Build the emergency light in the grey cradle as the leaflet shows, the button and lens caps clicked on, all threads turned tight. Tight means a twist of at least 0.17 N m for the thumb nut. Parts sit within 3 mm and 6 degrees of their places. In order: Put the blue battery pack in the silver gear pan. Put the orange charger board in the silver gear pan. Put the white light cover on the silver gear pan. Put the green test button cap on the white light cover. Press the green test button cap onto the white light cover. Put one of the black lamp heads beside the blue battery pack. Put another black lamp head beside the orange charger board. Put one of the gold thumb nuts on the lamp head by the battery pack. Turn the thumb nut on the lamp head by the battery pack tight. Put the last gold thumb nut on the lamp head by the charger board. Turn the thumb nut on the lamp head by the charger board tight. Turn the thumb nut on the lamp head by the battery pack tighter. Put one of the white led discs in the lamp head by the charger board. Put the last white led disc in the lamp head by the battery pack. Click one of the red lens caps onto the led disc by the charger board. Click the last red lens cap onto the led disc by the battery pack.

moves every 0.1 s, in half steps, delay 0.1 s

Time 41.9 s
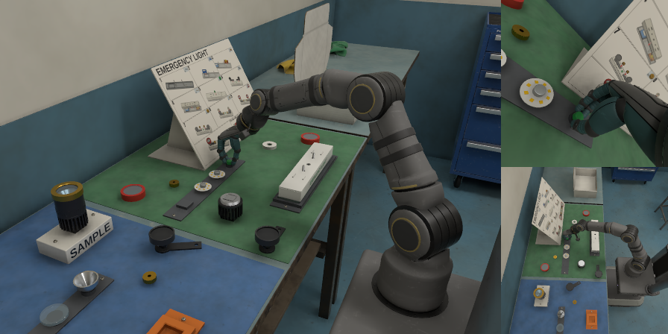C528 R490638521500600500419500559012t513525605i520550605m506550606e563568452

R500494500t501508498i500499499m500495499
R500482500t501510497i499498498m500494498
R518468494t501507498
R550456486500502500500t500507499i499496499m499495498
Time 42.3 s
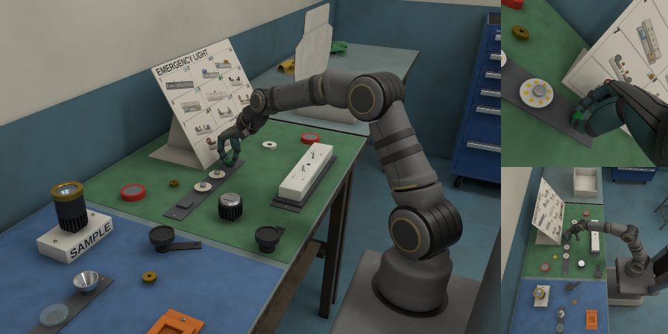C528 R490637521500600500419500559010t513527604i520549605m506549606e563568452

R589456474500504500500t500507498
R624460463500506500500
R646464457500508500500t500508497
R657468453500508500500t501509497i499495498m500495498
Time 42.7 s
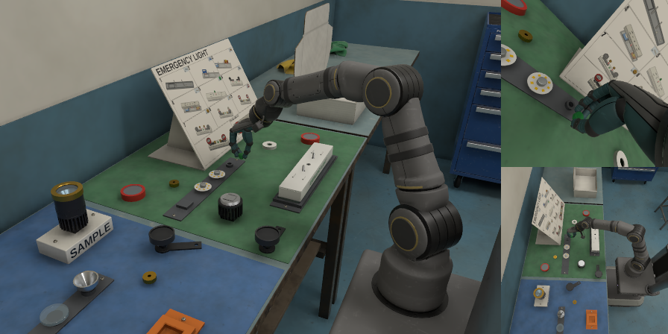C528 R500631518499600500420499560009t513527604i520549605m505548605e570562446

R660470453498508499500t501510497
R661472451498508499500
R646480454
R621492463498506499500
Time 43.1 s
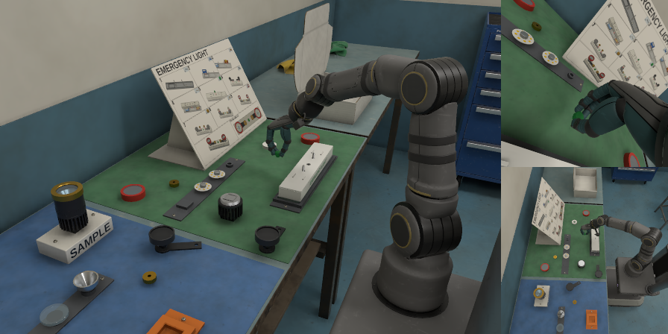C528 R525626510499600500423499564009t513527604i520549605m505548605e581555429

R583502476
R546506487
R519504495
hold
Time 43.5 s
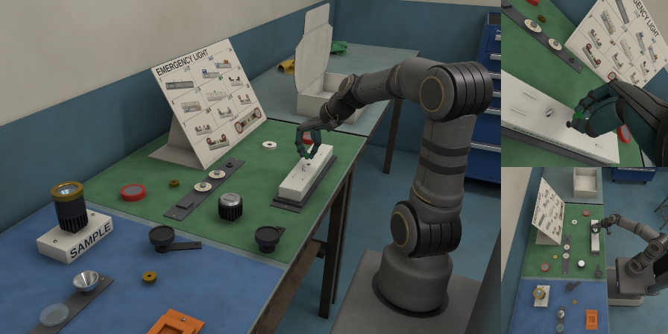C528 R541625506499600500425499566009t513527604i520549605m505548605e584554419

hold
hold
R499506502
R499514502
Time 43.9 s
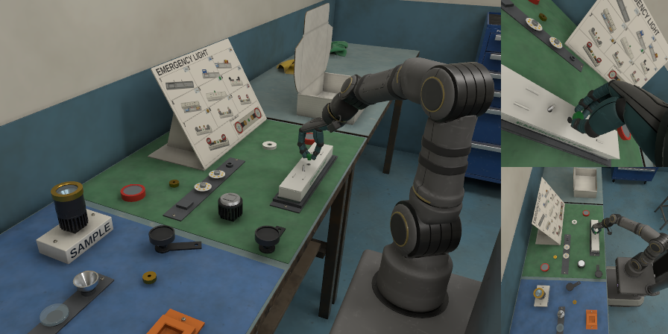C528 R542625505500600500425500566009t513527604i520549605m505548605e584554419

R499524502
R499528502
R499522502
hold
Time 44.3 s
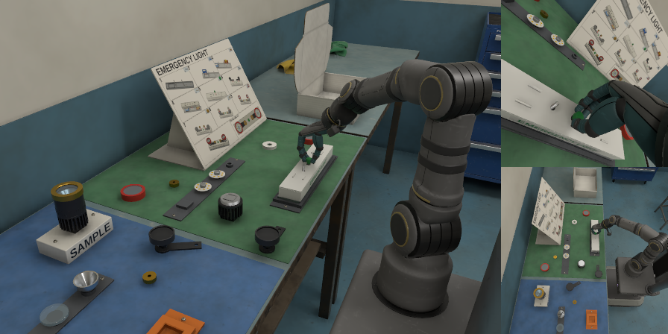C528 R542629505500600500425500566009t513527604i520549605m505548605e584554420

hold
R500502500
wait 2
Rt500505499i500498499m500497499
Rt500499500i500499500m500499500
Ri500501500m500501500
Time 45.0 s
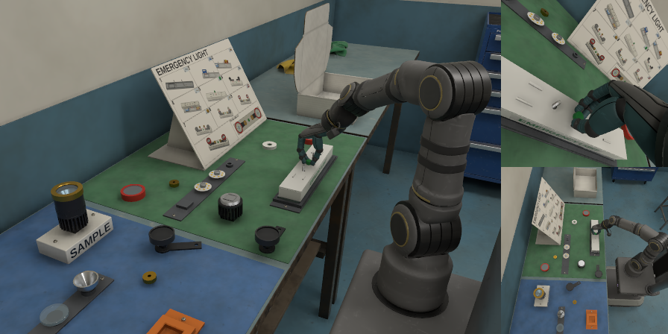C528 R542629505500600500425500566009t513527604i520549605m505548605e584554420

Rt500498500i500502500m500502500
Rt500498500i500503500m500503500
Rt500497500i500503500m500504500
R499500502t500492500i500509500m500511500
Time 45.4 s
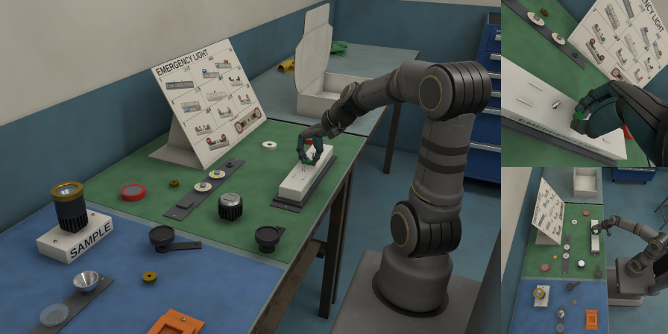C528 R542629505500600500425500566013t513525604i520551605m505550605e584554420

Rt500490500i500510500m500512500
Rt499490500i499510500m500511500
Rt499494500i500503500m500507500
Rt500502500i500499500m500501500
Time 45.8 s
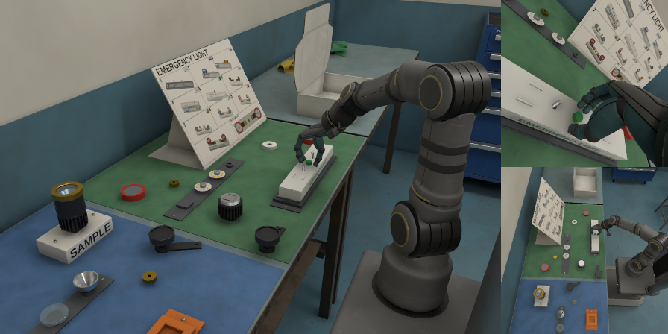C528 R542629505500600500425500566031t513517604i520560605m505561605e584554421

Rt500507500i500498500m500498500
Rt501512499i500497500m500495500
Rt501513498i499496499m500494499
R500496500m500495499
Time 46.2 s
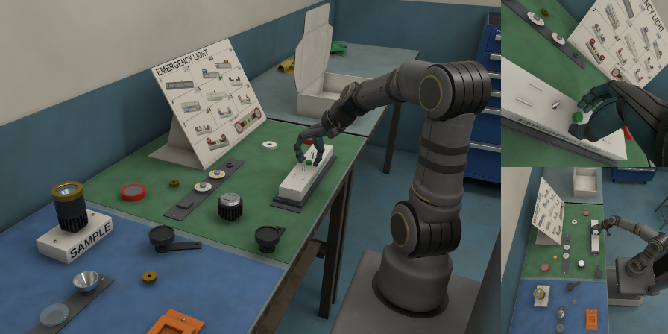C528 R542629505500600500425500566027t513521604i520559605m505561605e584554421

R500490500t499494501i500501500m500500501
R502480501t499491502m500502501
R500472503t499490502m500502501
R502474501t500496501
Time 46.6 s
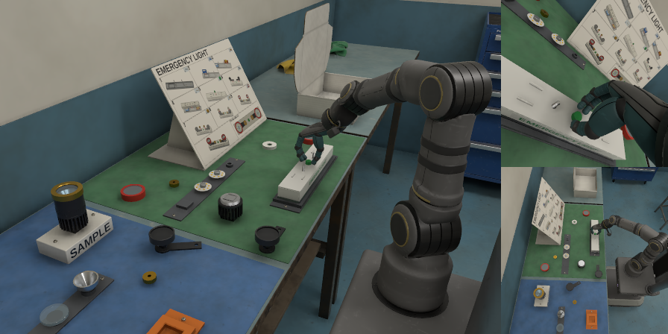C528 R542628505500600500425500566023t513523604i519558605m505558605e584554420

R502482501t500499500
Rt500501500
hold
hold
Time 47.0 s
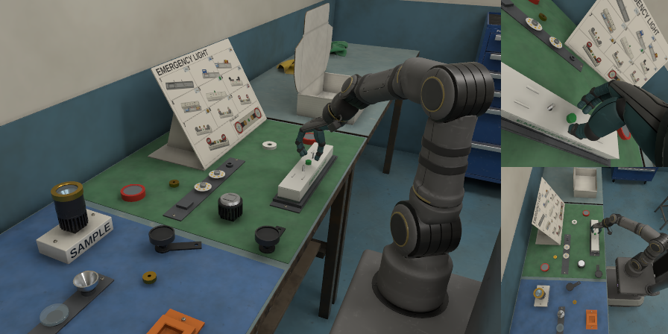C528 R543625505500600500425500566028t513519605i520559605m505559605e585554419

hold
R499500502t504502500i501504501m500501500
Rt524513497i502518501m500510502
Rt540530487i502540493m500536501
Rt540545473i502548484m499553492
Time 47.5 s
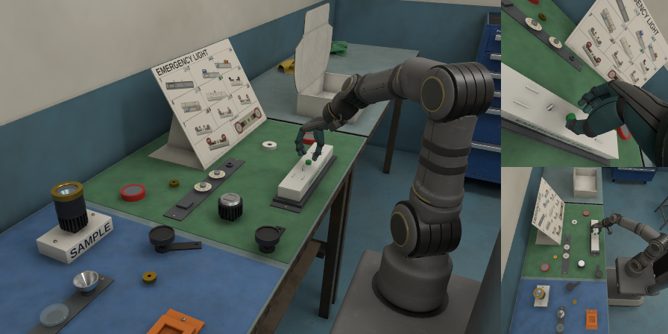C528 R543625506500600500425500566030t526525604i521570606m505565607e585554419

Rt519552463i501539480m498553482
Rt496544467i500522484m498532483
Ri500510491m499514490
Rt493509493i499501500m500503498
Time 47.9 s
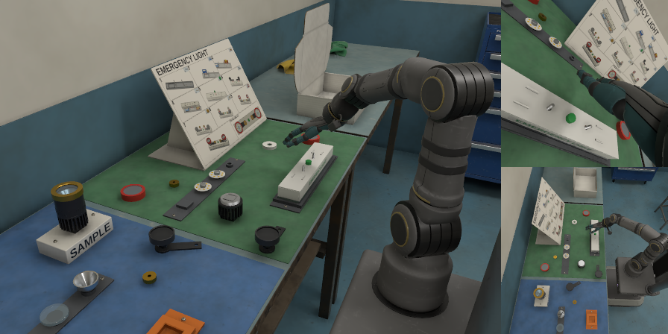C528 R543625506500600500425500566025t556581566i522615587m504621592e585554419

Rt496496504i494482514m499486508
Rt495483510i491453523m499441511
Rt486471511i494434517m501418484
Rt476463503i498440505m502434465
